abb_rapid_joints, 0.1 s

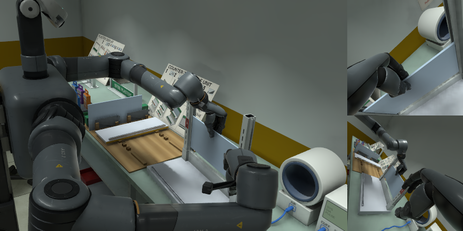R joints -49 83 38 94 -21 69 90, 417 -432 289, 28 41 -87, 48 72 50, 50, tips 17 13 124, 27 80 125, 6 80 125, -16 80 121. L joints 86 27 -77 94 50 -80 86, 608 -113 224, 4 -1 -100, -100 5 -4, 0, tips 16 -37 123, 24 -53 125, 6 -53 124, -13 -52 121. Torso joints 665. Base. Camera -79 -957 764, 47 78 -41, 87 -50 5
T_ROB_R: MoveAbsJ [-49.2,83.3,38.5,93.7,-21.3,69.2,89.9], vmax, fine, tool0;
T_ROB_R: g_MoveTo 50.2;
T_ROB_R: Set_thumb [16.6,13.1,123.8];
T_ROB_R: Set_index [26.5,79.7,124.7];
T_ROB_R: Set_middle [5.6,80.0,124.8];
T_ROB_R: Set_ring [-15.5,79.8,121.4];
T_ROB_L: MoveAbsJ [86.4,27.4,-77.0,94.1,49.9,-80.2,85.6], vmax, fine, tool0;
T_ROB_L: g_MoveTo 0.0;
T_ROB_L: Set_thumb [16.5,-37.5,123.2];
T_ROB_L: Set_index [24.0,-52.7,124.6];
T_ROB_L: Set_middle [5.6,-52.9,124.2];
T_ROB_L: Set_ring [-13.1,-52.4,120.8];
Set_torso [664.7];
Set_base [0.0,0.0,0.0];

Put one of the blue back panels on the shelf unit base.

T_ROB_R: MoveAbsJ [-49.3,83.2,38.8,93.8,-21.4,69.3,90.1], vmax, fine, tool0;
T_ROB_R: g_MoveTo 50.3;
T_ROB_R: Set_thumb [16.6,13.2,123.8];
T_ROB_R: Set_index [26.6,79.8,124.2];
T_ROB_R: Set_middle [5.6,79.8,124.8];
T_ROB_R: Set_ring [-15.1,80.0,121.4];
T_ROB_L: MoveAbsJ [85.1,27.1,-77.8,94.1,48.4,-79.4,86.3], vmax, fine, tool0;
T_ROB_L: Set_thumb [21.4,-68.4,108.2];
T_ROB_L: Set_index [22.0,-29.1,111.7];
T_ROB_L: Set_middle [5.6,-46.4,120.9];
T_ROB_L: Set_ring [-13.1,-49.4,119.8];
